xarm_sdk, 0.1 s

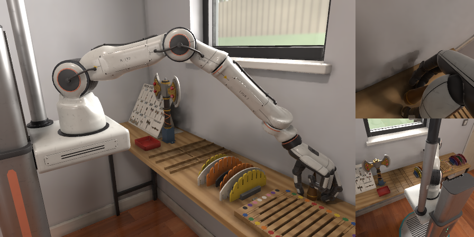R 688 -489 23, 0 0 -100, 50 -87 0, 52, tips 22 30 177, 34 103 178, 9 103 178, -14 57 94, -30 55 84. Base. Camera -131 -900 555, 52 80 -29, 83 -55 -4
arm.set_servo_cartesian([688.1, -489.1, 23.3, 179.8, 0.1, 29.8])
arm.set_gripper_position(323)
arm.move_thumb(21.6, 29.9, 176.7)
arm.move_index(33.7, 102.9, 177.9)
arm.move_middle(8.8, 102.9, 177.7)
arm.move_ring(-13.8, 57.4, 93.8)
arm.move_little(-29.9, 55.2, 84.5)
base.move(0.0, 0.0, 0.0)

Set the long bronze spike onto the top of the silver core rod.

arm.set_servo_cartesian([688.0, -489.2, 23.4, 179.8, 0.1, 29.8])
arm.set_gripper_position(259)
arm.move_thumb(21.6, 34.6, 176.7)
arm.move_index(33.7, 98.2, 177.9)
arm.move_middle(8.8, 98.2, 177.7)
arm.move_ring(-14.0, 57.0, 93.5)
arm.move_little(-29.9, 55.4, 83.9)
